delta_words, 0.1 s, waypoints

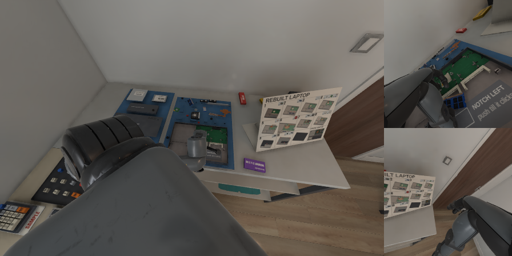R 555 231 108, 0 100 0, 74 0 68, 96, tips 17 -13 122, 29 106 123, 6 107 125, -18 107 121. L 51 630 340, 0 100 5, -14 5 -99, 30, tips 16 -12 109, 27 -75 109, 6 -44 67, -13 -42 59. Base. Head 48 55. Camera 661, 0 82 58, 100 0 0

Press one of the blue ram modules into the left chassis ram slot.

R right 0 L right 2 up 5 away 5 tipaway 7 cw 2 tipright 1 close 8t502494499i500505500m500500509r500502508 B500500501 E496499
